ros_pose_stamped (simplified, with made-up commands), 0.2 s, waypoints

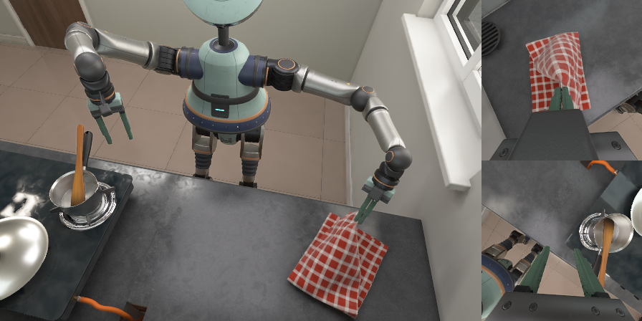R 462 -234 355, 11 5 -99, 48 -87 1, 49. L 509 529 174, 42 -20 -88, -52 -85 -5, 2. Camera 979 200 1014, -60 -8 -80, -16 99 3
right_pose: {position: {x: 0.4622, y: -0.2343, z: 0.3548}, orientation: {x: -0.966, y: -0.250, z: -0.060, w: 0.013}}
right_gripper: {position: 0.0488}
left_pose: {position: {x: 0.5093, y: 0.5291, z: 0.1740}, orientation: {x: 0.933, y: -0.267, z: 0.237, w: 0.040}}
left_gripper: {position: 0.0024}

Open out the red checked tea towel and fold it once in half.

right_pose: {position: {x: 0.4570, y: -0.1899, z: 0.3327}, orientation: {x: -0.955, y: -0.282, z: -0.085, w: 0.029}}
right_gripper: {position: 0.0514}
left_pose: {position: {x: 0.5123, y: 0.5039, z: 0.2244}, orientation: {x: 0.919, y: -0.273, z: 0.283, w: 0.045}}
left_gripper: {position: 0.0004}
